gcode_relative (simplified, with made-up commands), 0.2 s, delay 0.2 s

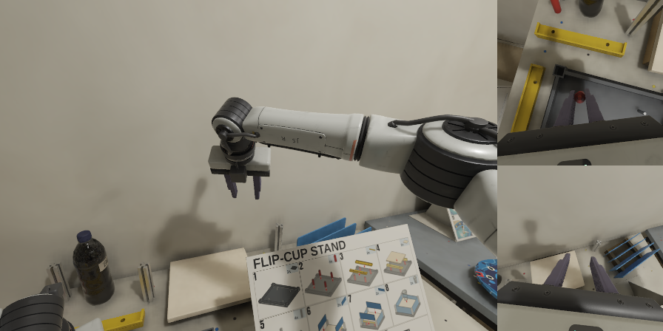R 683 -153 1122, 53 -21 -82, -38 -93 0, 50. L 484 223 857, 27 13 -96, 42 -91 0, 23. Base. Head -15 19. Camera 160 -24 1385, 91 -24 -33, -25 -97 0

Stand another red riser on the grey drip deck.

T2 G91 G1 X0.1 Y0.0 Z-5.4 A0.0 B0.0 C0.0 S0.0
